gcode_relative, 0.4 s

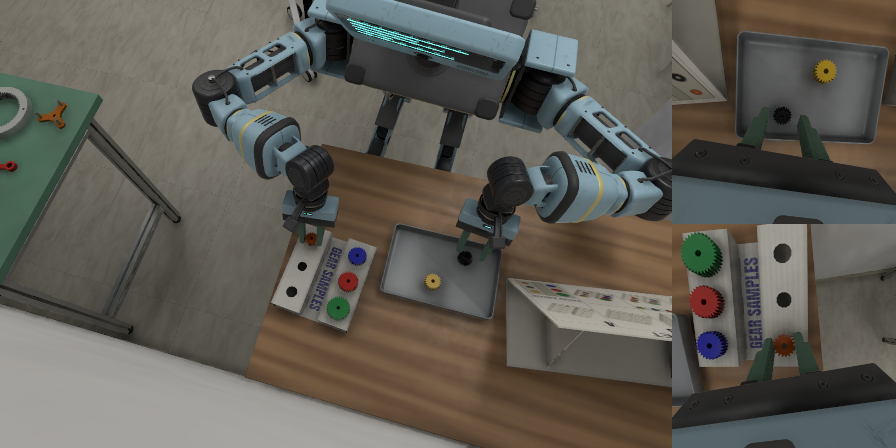R 592 -130 841, 34 6 -94, 17 -99 0, 28. L 507 213 852, 34 -2 -94, -7 -100 -1, 40. Base. Camera 887 71 1792, -34 -16 -93, -34 94 -3

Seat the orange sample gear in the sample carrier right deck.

T1 G91 G1 X-0.2 Y-0.1 Z-11.2 A0.0 B0.0 C0.0 S0.8
T2 G91 G1 X-2.0 Y-0.9 Z-34.0 A0.0 B0.0 C0.0 S29.5
